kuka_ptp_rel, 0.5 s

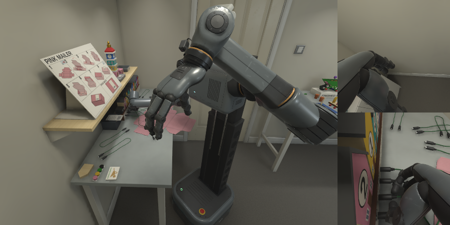R joints -12 16 32 92 -12 -84 132, 273 -672 25, 40 -29 -87, -86 -45 -24, 5, tips 18 31 108, 25 61 109, 6 44 74, -13 40 66. L joints 62 72 -22 117 74 -101 50, 557 240 523, 0 0 -100, -100 0 0, 96, tips 17 13 122, 29 -106 123, 6 -107 125, -18 -107 121. Torso joints 735. Base. Camera 770 508 743, -53 -68 -51, -79 61 0

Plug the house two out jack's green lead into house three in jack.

R: PTP_REL {A1 -0.89, A2 -0.73, A3 0.44, A4 3.19, A5 -0.07, A6 -1.86, A7 -0.88}
R: GRIP(7.0)
R: SET_thumb({thumb_x -1.4, thumb_y 0.0, thumb_z -0.6})
R: SET_index({index_x -0.5, index_y 1.2, index_z -0.4})
L: PTP_REL {A1 -0.28, A2 0.15, A3 0.18, A4 0.07, A5 0.05, A6 0.15, A7 -0.08}
SET_base({forward -0.3, left 0.0, turn_left -0.05})
